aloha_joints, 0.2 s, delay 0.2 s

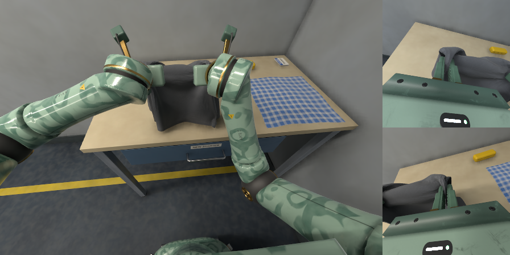R joints 45 -5 -25 121 125 116 159, 597 -103 1017, 89 0 -45, 0 -100 1, 7. L joints 81 26 -67 119 55 -120 111, 598 83 1022, 89 0 -45, 0 -100 0, 10. Torso joints 239. Base. Head -6 52. Camera 181 -8 1267, 62 -6 -78, -10 -100 0
[1.409, 0.449, -1.171, 2.073, 0.967, -2.086, 1.936, 0.09, 0.779, -0.093, -0.434, 2.113, 2.177, 2.016, 2.782, 0.07, 0.239, 0.000, 0.000, 0.000, -0.100, 0.902]

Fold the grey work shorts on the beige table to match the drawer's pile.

[1.409, 0.448, -1.170, 2.074, 0.967, -2.090, 1.937, 0.05, 0.780, -0.093, -0.435, 2.113, 2.175, 2.017, 2.781, 0.04, 0.239, 0.000, 0.000, 0.000, -0.100, 0.902]
